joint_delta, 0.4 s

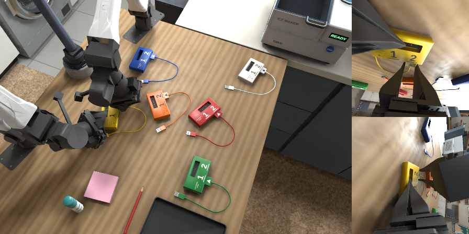R joints 16 -18 171 -13 43 56, 202 -105 904, 22 82 -52, 25 47 85, 0. L joints 65 29 90 63 109 99, 234 -49 899, 27 17 -95, -55 84 -1, 25. Camera 622 -347 1680, -25 41 -88, 84 55 2

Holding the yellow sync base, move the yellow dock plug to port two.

R500500500500499500500 L502500500499489500495
